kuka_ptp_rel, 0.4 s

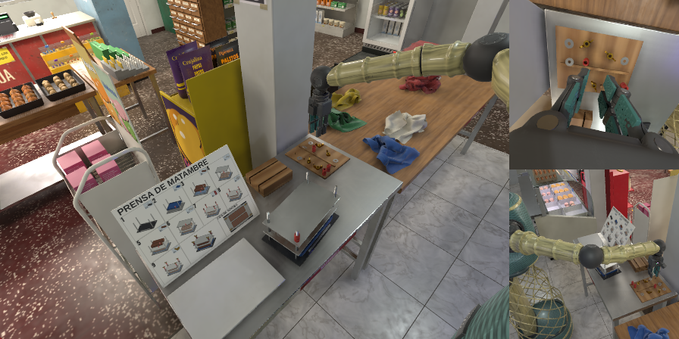R joints 97 49 61 69 104 71 -67, 876 -497 1014, -2 1 -100, -99 12 2, 28. Torso joints 826. Base. Camera 275 301 1722, 59 -43 -69, -65 -76 -8

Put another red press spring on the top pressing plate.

PTP_REL {A1 -5.68, A2 -2.86, A3 0.93, A4 -9.46, A5 1.77, A6 -2.58, A7 -13.18}
